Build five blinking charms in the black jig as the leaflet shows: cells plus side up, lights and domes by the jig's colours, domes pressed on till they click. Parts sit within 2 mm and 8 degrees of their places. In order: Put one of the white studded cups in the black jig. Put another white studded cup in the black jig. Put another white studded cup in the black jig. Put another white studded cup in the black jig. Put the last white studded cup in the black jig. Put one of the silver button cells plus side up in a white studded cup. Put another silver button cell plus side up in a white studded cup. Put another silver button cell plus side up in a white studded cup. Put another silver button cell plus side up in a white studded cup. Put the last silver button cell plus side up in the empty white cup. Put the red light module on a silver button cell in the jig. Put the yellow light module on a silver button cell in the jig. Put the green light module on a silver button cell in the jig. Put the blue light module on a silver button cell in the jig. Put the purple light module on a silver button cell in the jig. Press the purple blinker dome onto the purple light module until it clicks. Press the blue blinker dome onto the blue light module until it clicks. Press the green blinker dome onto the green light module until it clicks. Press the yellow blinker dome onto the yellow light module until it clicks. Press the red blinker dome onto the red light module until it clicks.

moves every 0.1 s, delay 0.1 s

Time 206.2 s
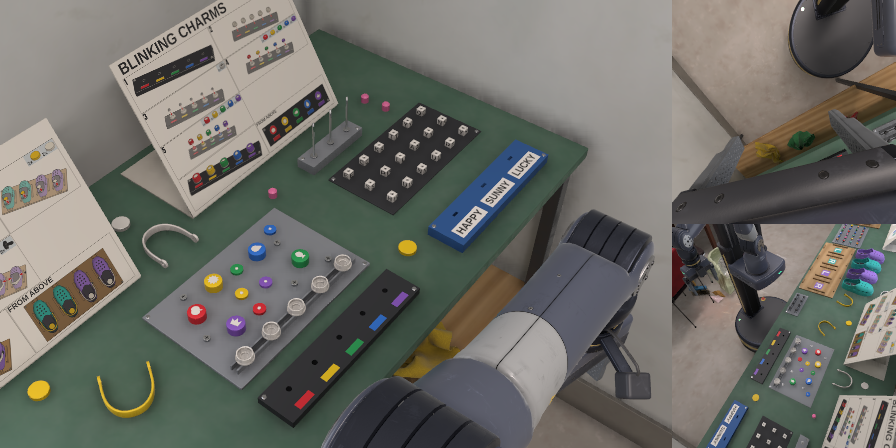C545 R559698375501600500420501441110e509618310

hold
R491501500
R478504500500500501500
R464506500
R456507500
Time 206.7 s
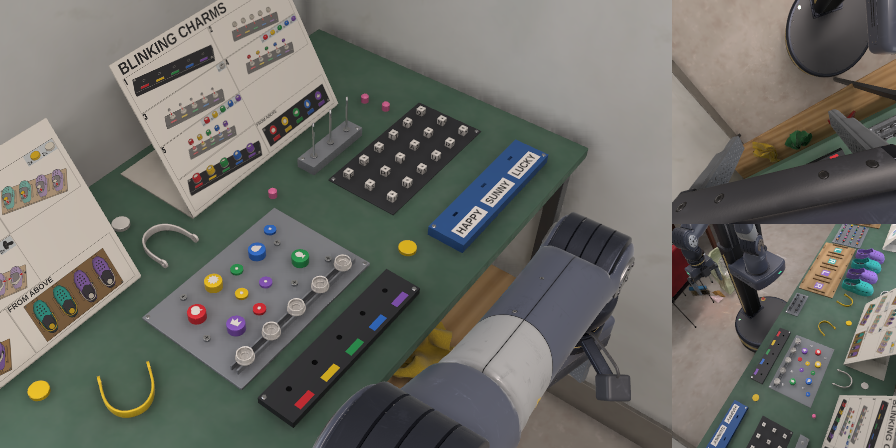C545 R553699375500600500419500441110e507618309

R451509499
R451509499
R451509500
R451509500
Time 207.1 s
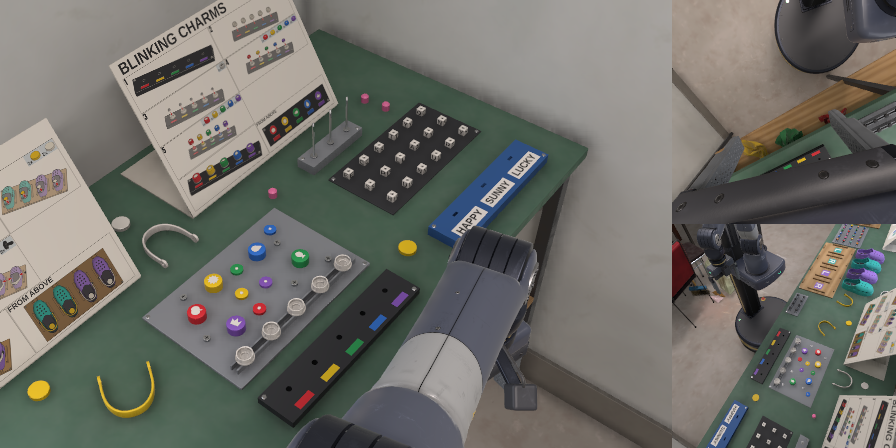C545 R532703375500600500420501441110e501616303

R451509500
R451508500
R451509500
R450509500
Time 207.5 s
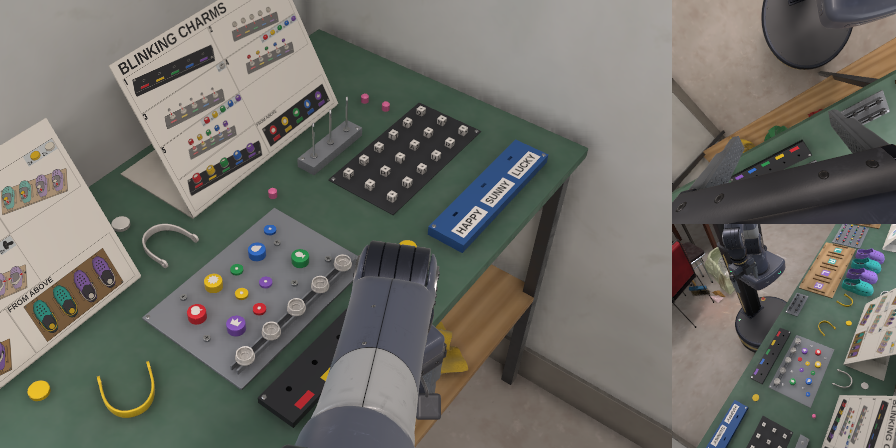C545 R510707376500600500420501441110e498616299

R451509500499499500500
R450509500
R450509501500500501500
R451509500
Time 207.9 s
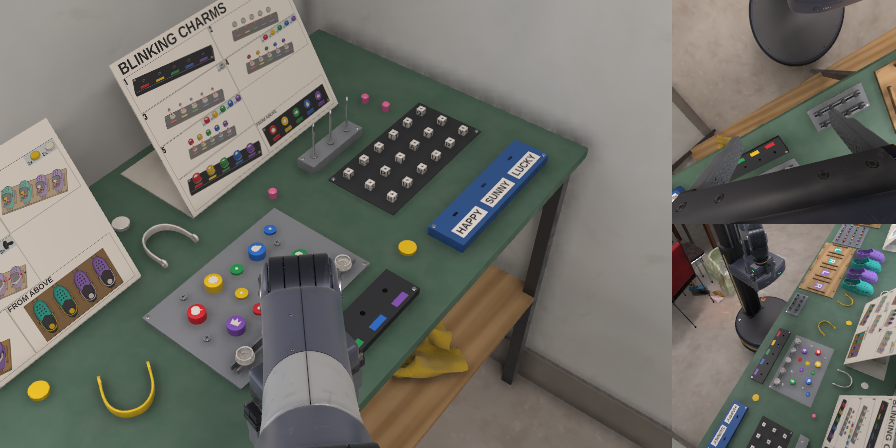C545 R488711376501600500420501440110e496616300

R451509501
R451509501
R451509501
R451509500
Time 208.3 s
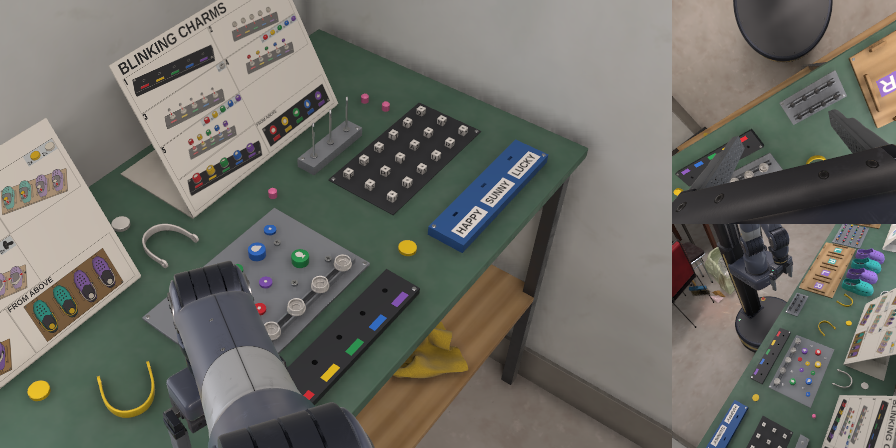C545 R467716376501600500420501440110e493617306

R459511500
R471513501
R483510501
R494505500
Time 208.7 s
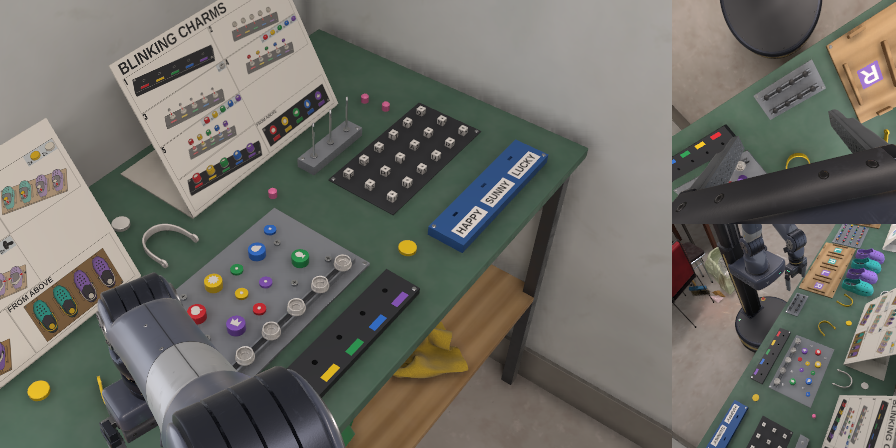C545 R451721376500600500420500440110e486618313

R499501500
R501500500500499500500
hold
hold
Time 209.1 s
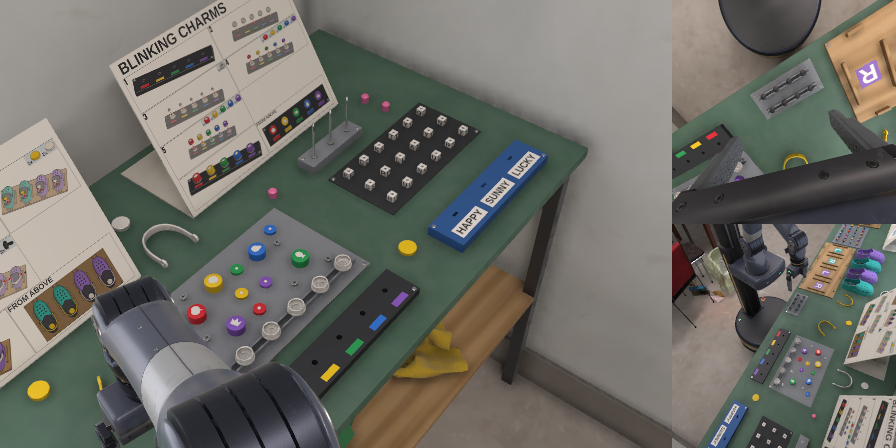C545 R450721376500600500420500440110e485619314

R500499500
hold
B501495502
R501500500 B502486505
B502477508
B503468510
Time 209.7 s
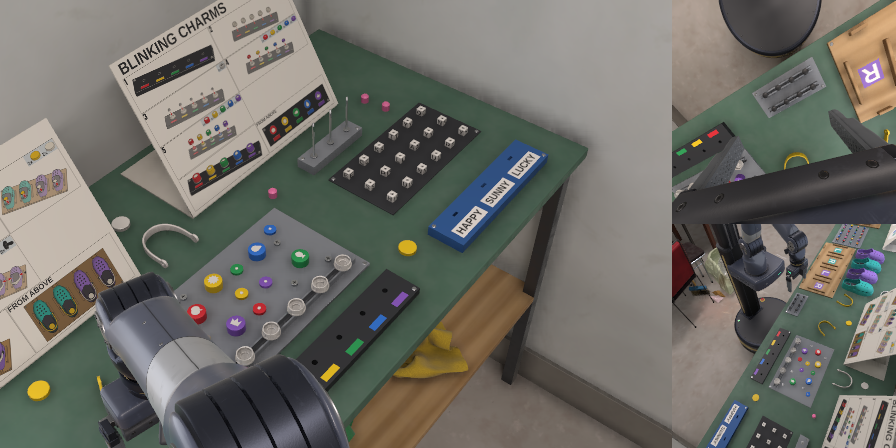C545 R451721378500600500421500439110e487619316

B505460513
B506453516
B507447518
B508441519
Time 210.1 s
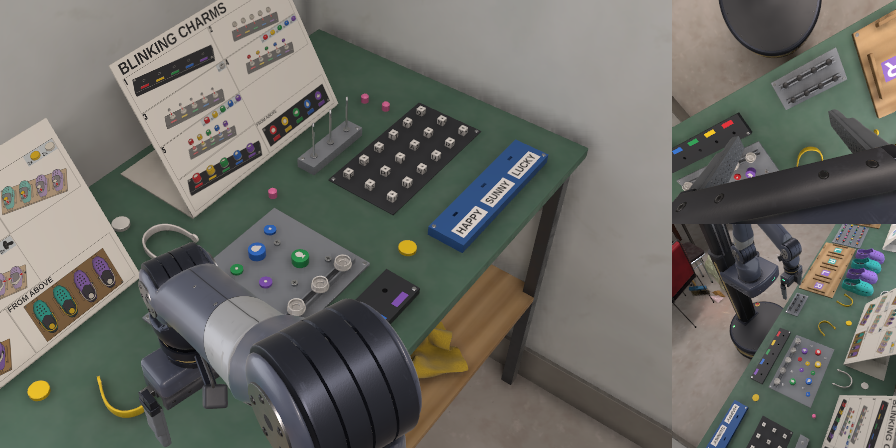C545 R461721389500600500424500435110e498619327

B508437521
B508434523
B509432523
B509431522
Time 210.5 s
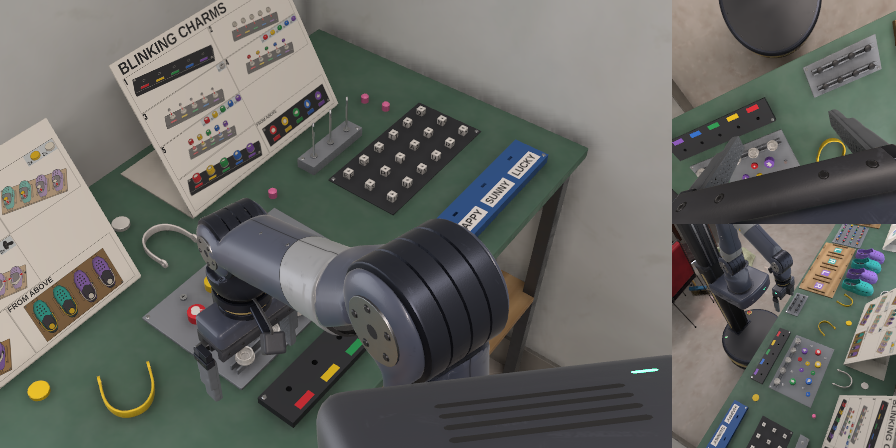C545 R474721406500600500428500430110e515619345

B509433522
B509434523
B508438521
B507441519
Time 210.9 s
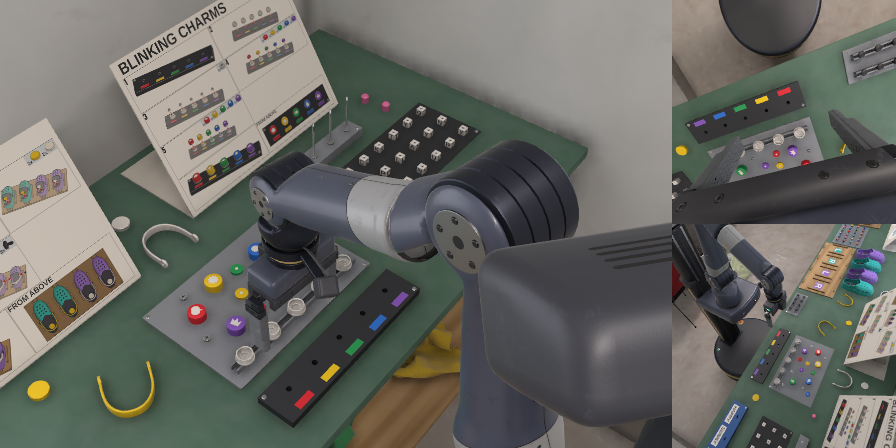C545 R486721425500600500433500426110e531619367

B506447517
B506453516
B505462513
B504470511
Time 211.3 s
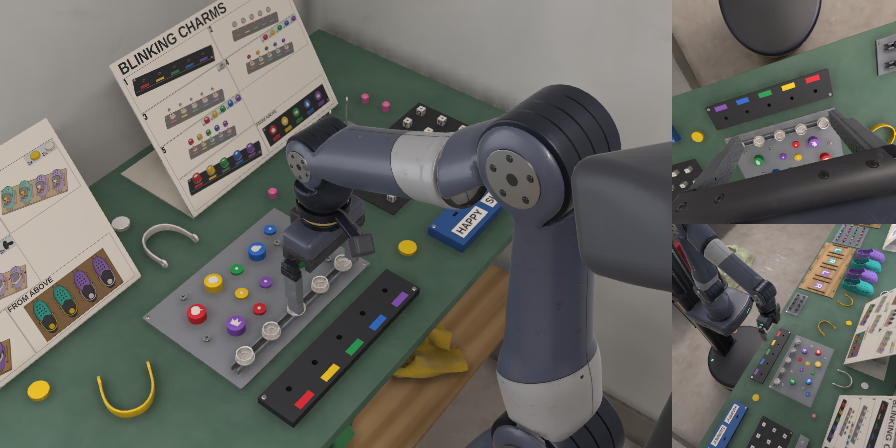C545 R495721439500600500437500422110e544619385

B503478508
B501486504
hold
hold
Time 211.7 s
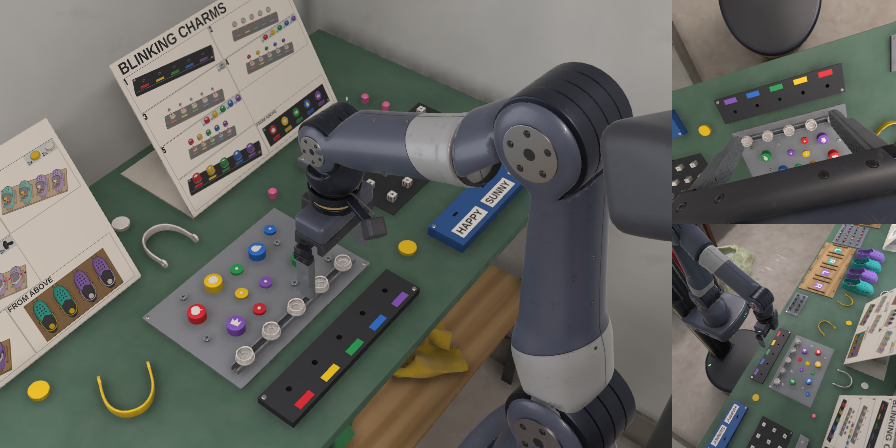C545 R499721445500600500438500421110e548619393

hold
hold
hold
R492508498500500500460
R483518496500500500460
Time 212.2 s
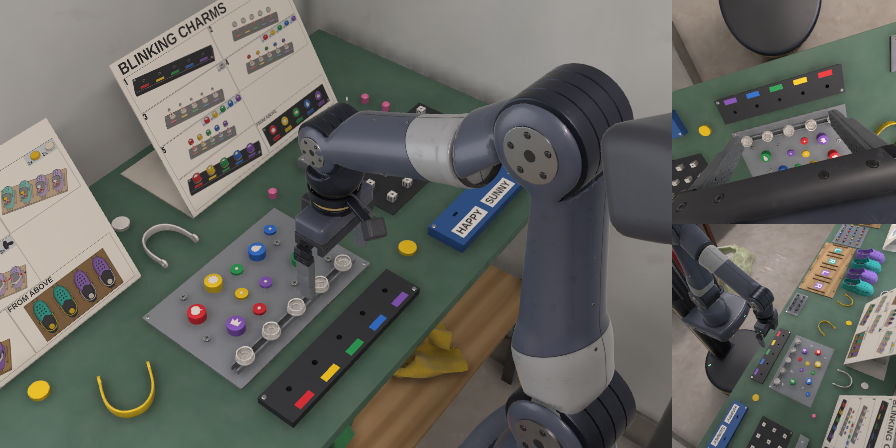C545 R498721445500600500438500421110e549619393

R475526494500500499460
R471529493500501500460
R469531493500501501460
R470531493500500501460
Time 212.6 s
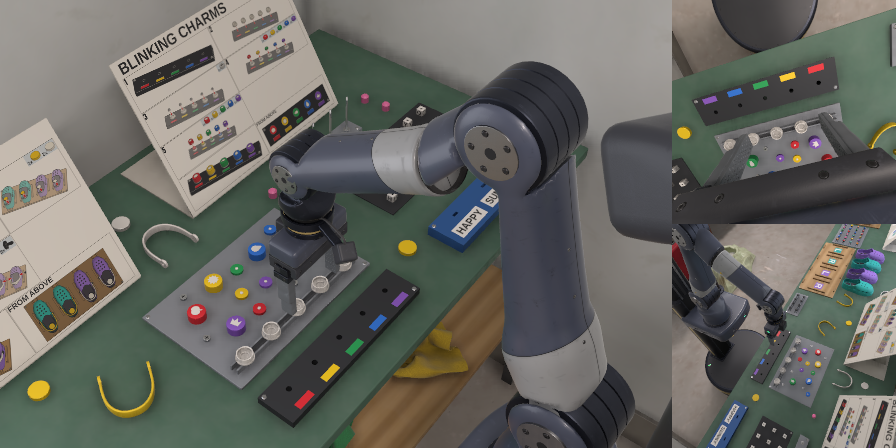C545 R488732442501600500438501422082e539622399

R470531493500500500463
R470530493
R471532493
R474532493
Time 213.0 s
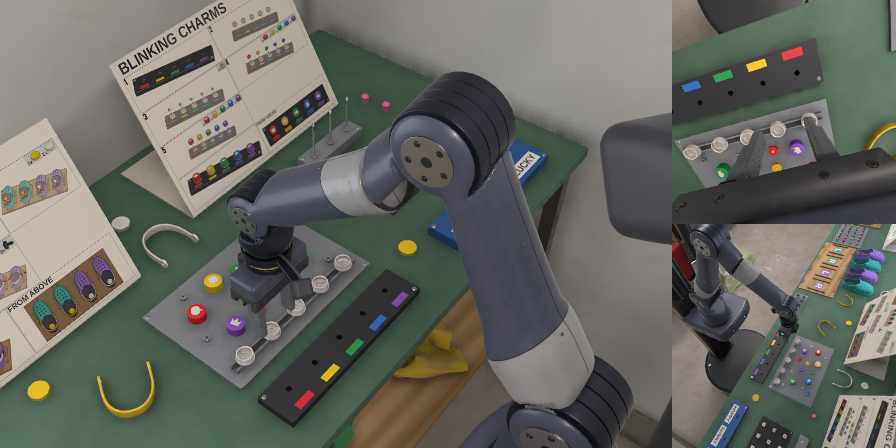C545 R474746440501600500438501422046e525630404

R480527495500501501500
R487519497
R494509498
R499502499
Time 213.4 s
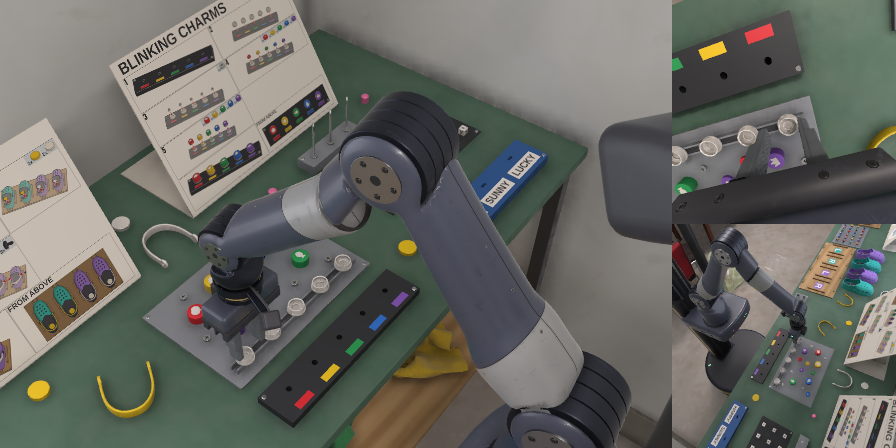C545 R465758437501600500437501422036e514637408

hold
hold
hold
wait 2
R502499501
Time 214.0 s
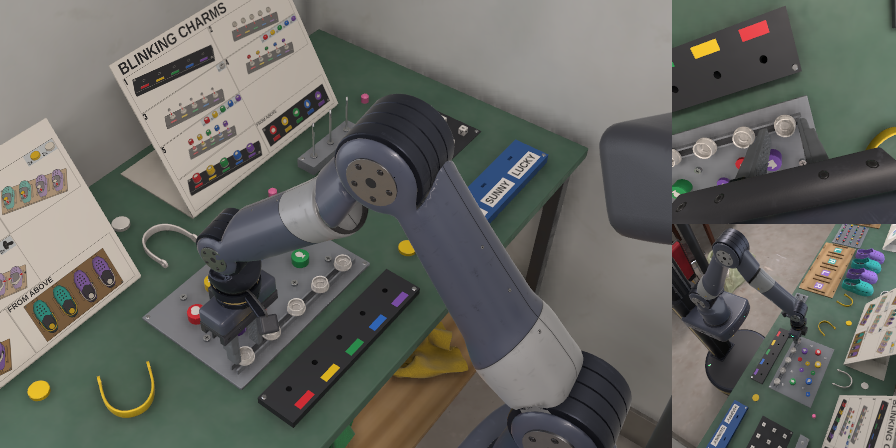C545 R464758437500600500437500422036e513638408

hold
R501499500
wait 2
R500505500
R499510499
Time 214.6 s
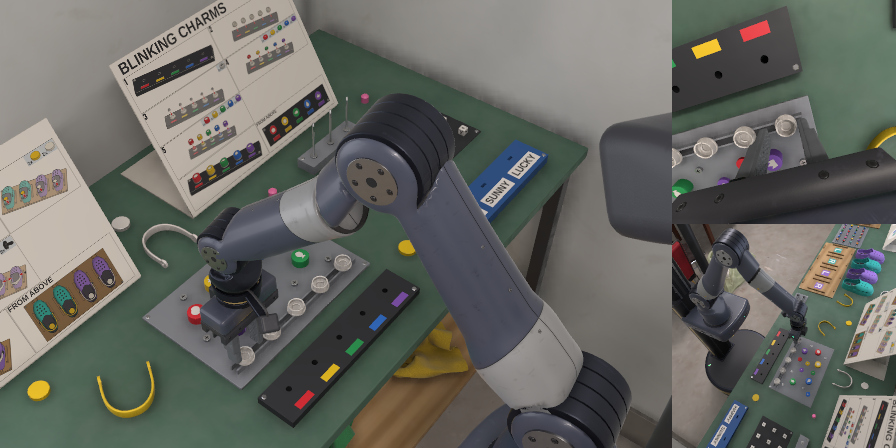C545 R464758437500600500437500422036e514638408

R499510499499500499500
R500506500
R501502501500500500500
R501500500
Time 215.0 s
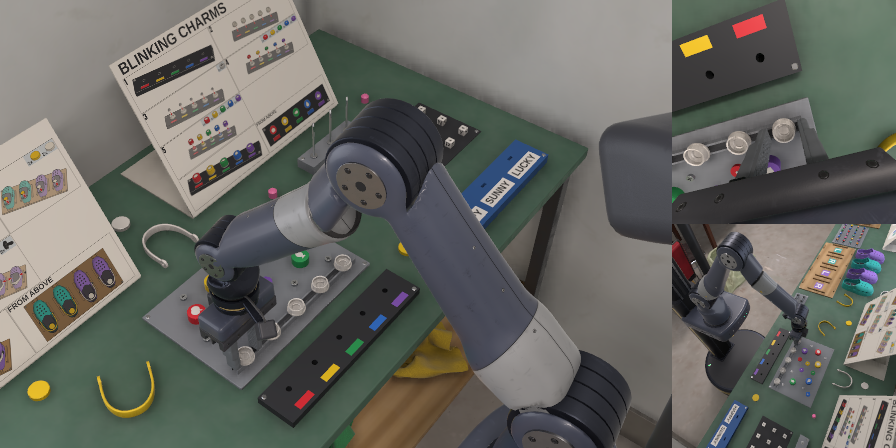C545 R464762437501600499437500422036e511640409

hold
R501500500500500500485
hold
R501499500
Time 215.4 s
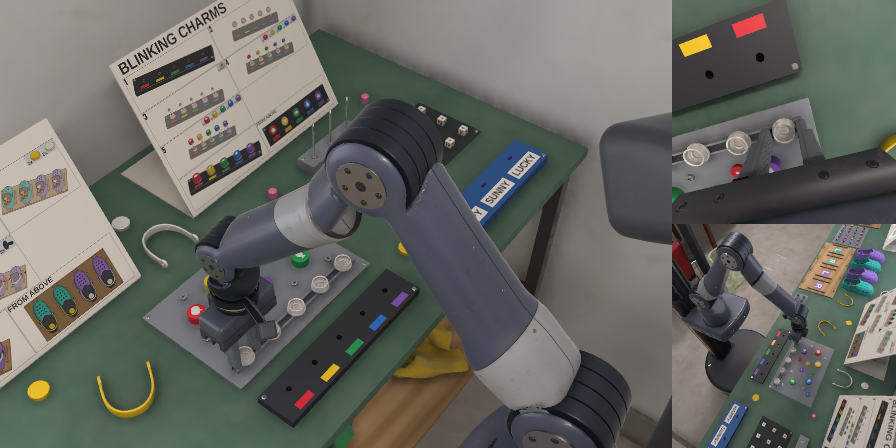C545 R464762437501600499437500422028e511640409

hold
hold
R501500500500500500494
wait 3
R501493500
R502487498
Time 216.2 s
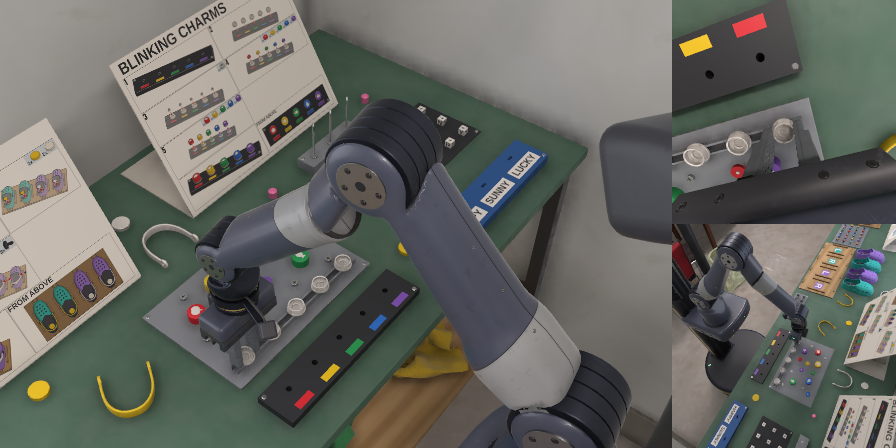C545 R464762437501600499437500422026e511640409

R511487492
R521492484
R530496477
R534498474
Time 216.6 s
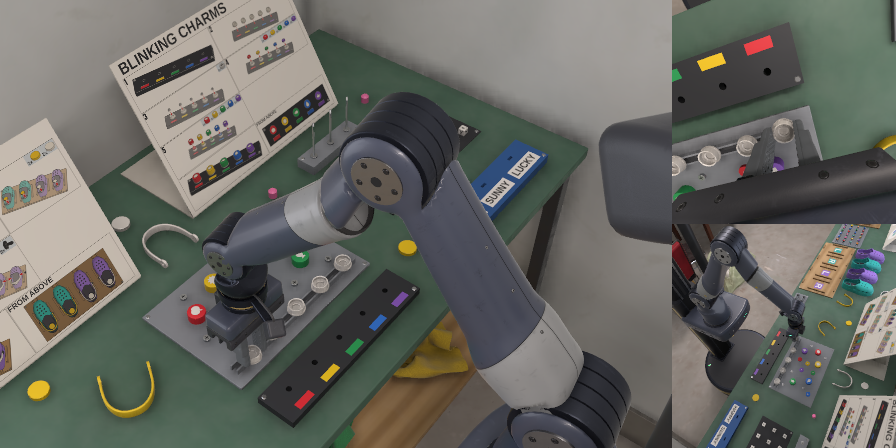C545 R468758434501600499437500422026e515636406

R529501478
R521504484
R511504492
R504501498
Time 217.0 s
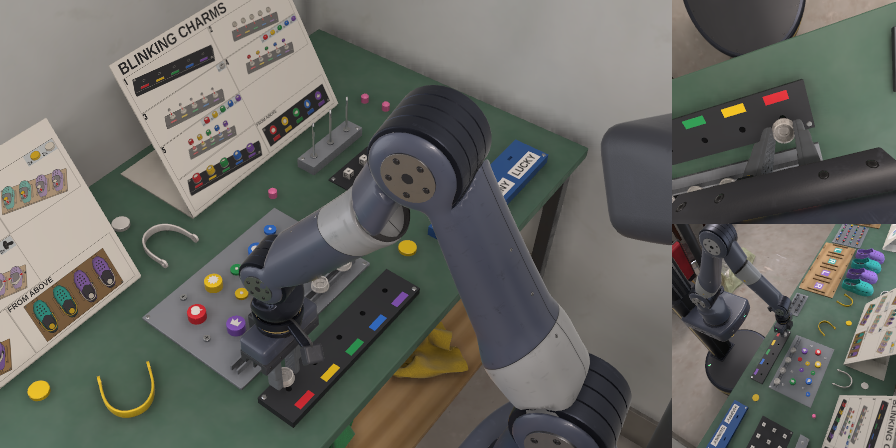C545 R480759424501600500437500422026e521631401

hold
hold
R501504500
R501509501
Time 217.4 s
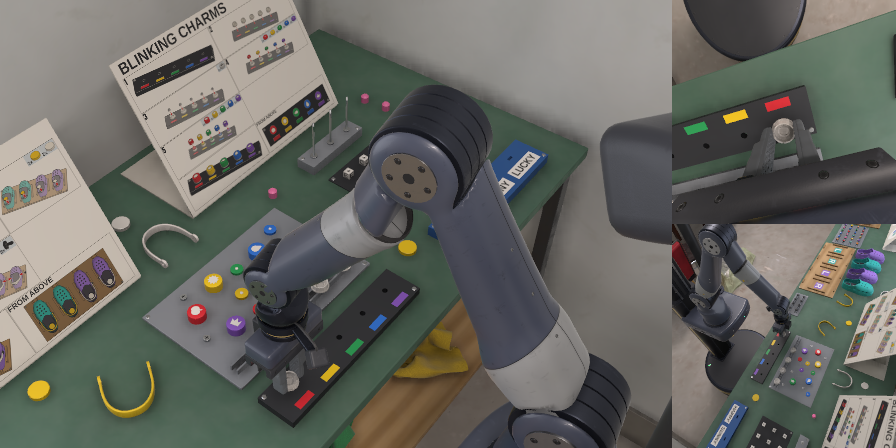C545 R481759424501600499437500422026e521630401

R501510501500500501500
R500507500500500501510
R501504500
hold
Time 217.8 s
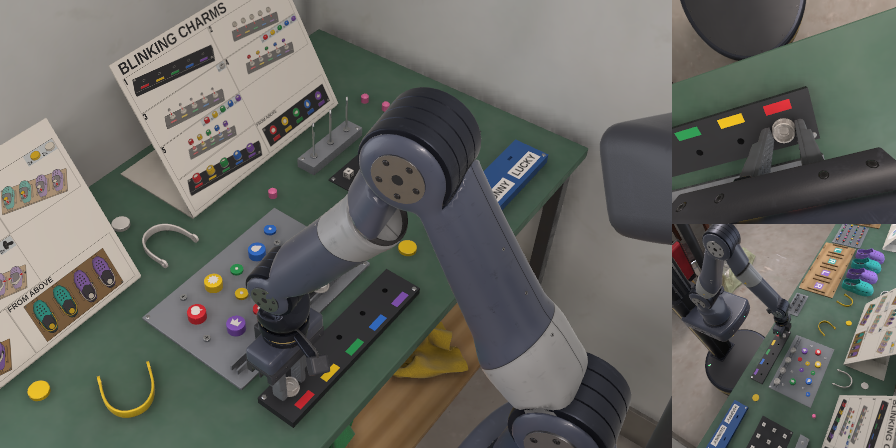C545 R481763424501600499437500422034e519632403

hold
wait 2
R501494500
R500488501
R498487509
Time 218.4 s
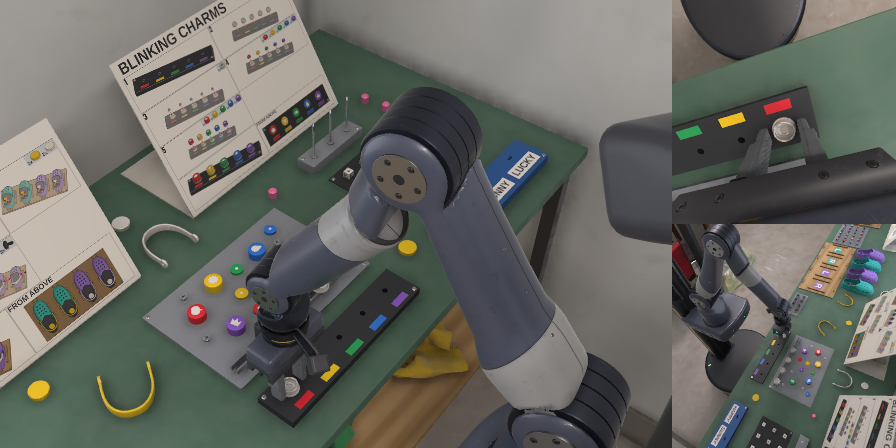C545 R481762424501600499437500422036e519632402

R495489518
R492493528
R490497534
R488500537
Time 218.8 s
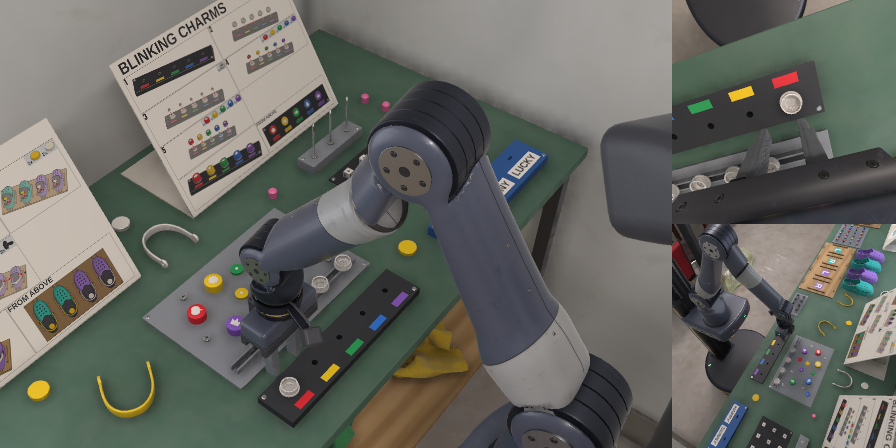C545 R478758433501600499437500422036e521632405

R489500536
R491500530
R494501520
R497501510
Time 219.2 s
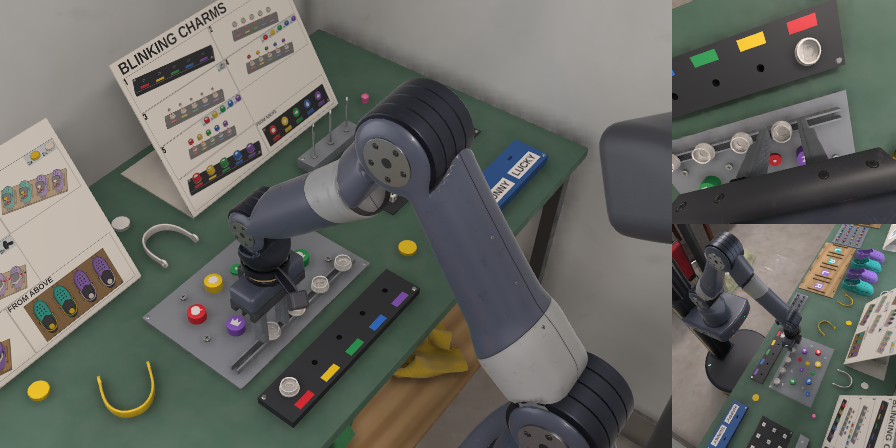C545 R474758447501600499437500422036e519637412

hold
R501499500
hold
R501500500
R501505500
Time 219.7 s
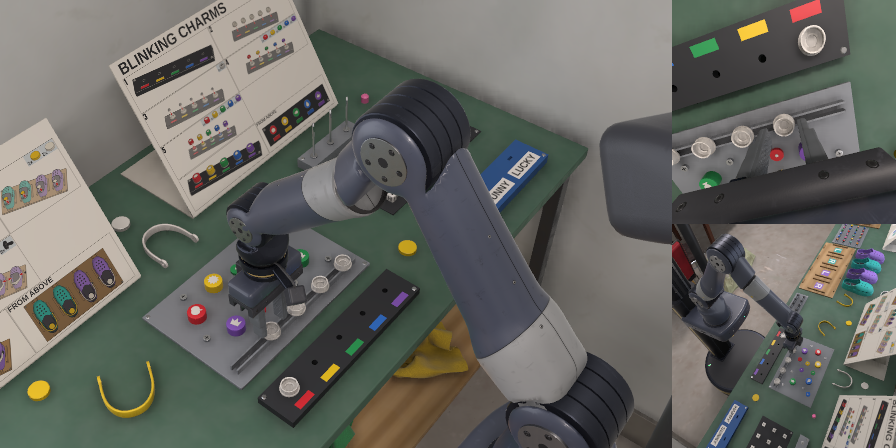C545 R473758449501600499437500422036e518638414

R501510500
R501509500
R501506500
hold
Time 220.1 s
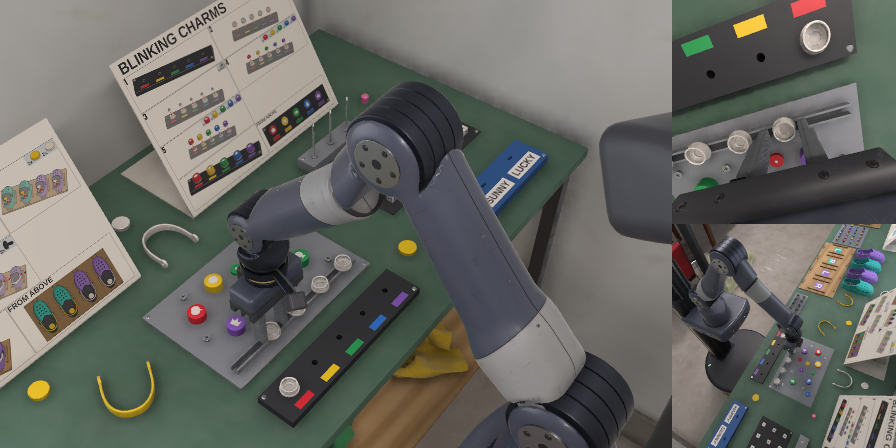C545 R473762449501600499437500422036e516639415

hold
R500499500500499500485
hold
hold
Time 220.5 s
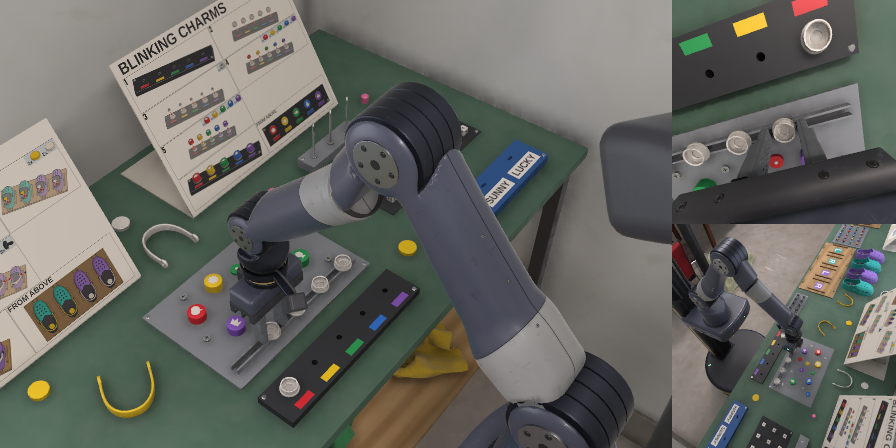C545 R473762449501600499438500422030e516640415

hold
hold
R501500500500501500494
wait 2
R501493500
